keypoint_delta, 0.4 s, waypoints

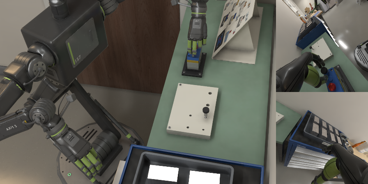R -279 1099 705, 0 100 0, 82 0 -57, 96, tips 15 -12 123, 21 106 124, 4 106 125, -13 107 122, -28 104 102. L 123 1166 1271, 1 100 1, 20 -1 98, 30, tips 15 -24 124, 24 -69 125, 6 -69 125, -10 -40 65, -21 -40 59. Base. Camera 1302, -7 74 66, 100 10 0

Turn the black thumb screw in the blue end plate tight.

R500500500t500500500 L498499499466501494534500505t500500500i500500500m500499500r500500501l500501501 B500500500
